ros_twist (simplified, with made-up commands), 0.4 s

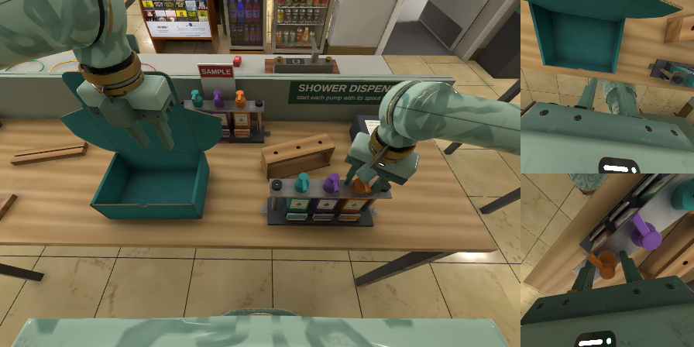R 400 -225 940, 1 0 -100, 51 86 1, 44. L 416 192 1060, 0 0 -100, -9 -100 0, 36. Base. Head 0 55. Camera 142 0 1354, 57 0 -82, 0 -100 0

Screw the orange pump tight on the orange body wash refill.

right_twist: {linear: {x: 0.000, y: -0.005, z: 0.129}, angular: {x: 0.00, y: 0.00, z: 0.00}}
right_gripper: {position: 0.044}
left_twist: {linear: {x: 0.000, y: 0.000, z: 0.000}, angular: {x: 0.00, y: 0.00, z: 0.00}}
left_gripper: {position: 0.036}
cmd_vel: {linear: {x: 0.000, y: 0.000}, angular: {z: 0.000}}
head: {pan: 0.00, tilt: 0.00}
